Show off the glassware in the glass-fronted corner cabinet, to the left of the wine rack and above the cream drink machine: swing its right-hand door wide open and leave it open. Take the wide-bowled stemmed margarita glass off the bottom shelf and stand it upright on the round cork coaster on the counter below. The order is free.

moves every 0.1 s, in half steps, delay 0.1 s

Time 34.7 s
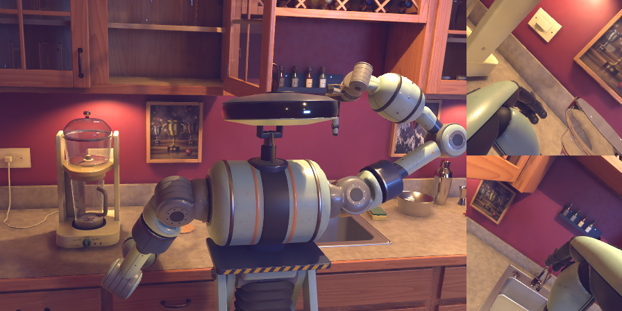C515 R576573620494596529482471594096t515488623i521606624m504606625r487607622e655576584 L443681691555523581583498444069t515495624i521411626m504411625r487411622e425681556

L469498451e469488475
L481498468e482490490
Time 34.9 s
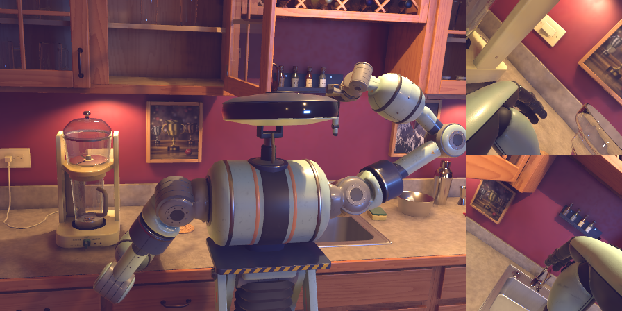C515 R576573620494596529482471594096t515488623i521606624m504606625r487607622e655576584 L439681686555523581583498444069t515495624i521411626m504411625r487411622e421680551

L492498484e494494506
hold
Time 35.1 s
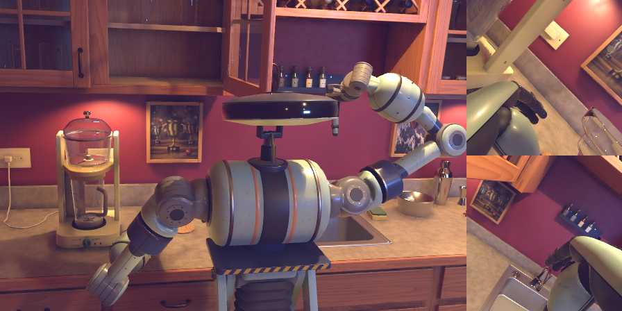C515 R576573620494596529482471594096t515488623i521606624m504606625r487607622e655576584 L438681684555523581583498444069t515495624i521411626m504411625r487411622e420680549

hold
L500498496
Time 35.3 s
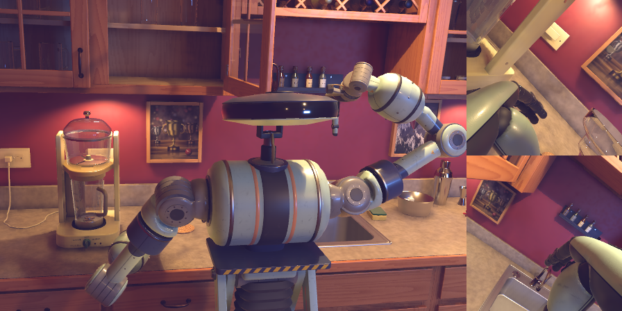C515 R576573620494596529482471594096t515488623i521606624m504606625r487607622e655576584 L438681684555523580583498444069t515495624i521411626m504411625r487411622e420680549

hold
hold
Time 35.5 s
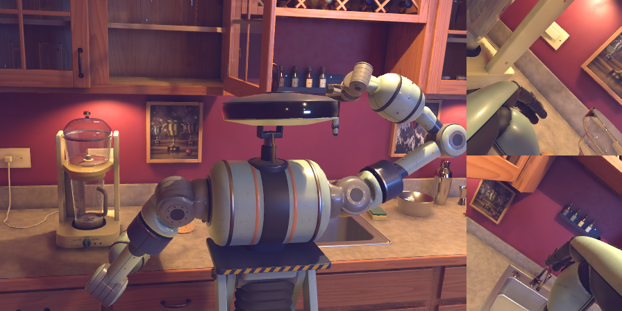C515 R576573620494596529482471594096t515488623i521606624m504606625r487607622e655576584 L438681684555523580583498444069t515495624i521411626m504411625r487411622e420680549

hold
hold
